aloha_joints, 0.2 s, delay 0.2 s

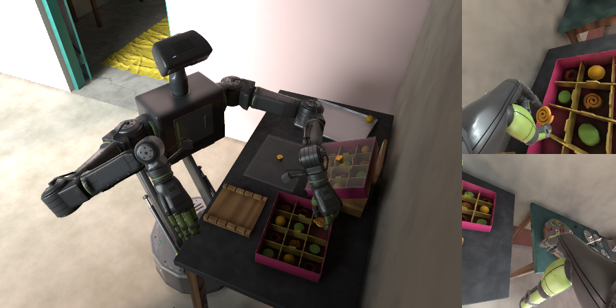R joints 98 64 -63 123 -100 97 -124, 424 -251 237, 0 0 -100, 100 0 0, 96, tips 15 -12 123, 21 106 124, 4 106 125, -13 107 122, -28 104 102. L joints 82 35 -75 88 56 -69 38, 618 140 91, 7 4 -100, -97 25 -6, 23, tips 15 -19 124, 15 -69 126, 7 -44 66, -10 -42 59, -22 -41 54. Torso joints 329. Base. Camera 985 -504 1053, -58 44 -69, 61 79 -2
[1.425, 0.614, -1.306, 1.534, 0.973, -1.210, 0.664, 0.24, 0.015, -0.019, 0.124, 0.015, -0.069, 0.126, 0.007, -0.044, 0.066, -0.010, -0.042, 0.059, -0.022, -0.041, 0.054, 1.715, 1.109, -1.101, 2.147, -1.746, 1.698, -2.165, 1.00, 0.015, -0.012, 0.123, 0.021, 0.106, 0.124, 0.004, 0.106, 0.125, -0.013, 0.107, 0.122, -0.028, 0.104, 0.102, 0.329, 0.000, 0.000, 0.000]

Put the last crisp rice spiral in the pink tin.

[1.400, 0.611, -1.312, 1.530, 0.946, -1.186, 0.674, 0.09, 0.016, -0.024, 0.123, 0.015, -0.063, 0.125, 0.007, -0.044, 0.066, -0.011, -0.042, 0.059, -0.021, -0.041, 0.053, 1.715, 1.109, -1.101, 2.146, -1.745, 1.699, -2.165, 1.00, 0.015, -0.012, 0.123, 0.021, 0.106, 0.124, 0.004, 0.106, 0.125, -0.013, 0.107, 0.122, -0.028, 0.104, 0.102, 0.329, 0.000, 0.000, 0.000]
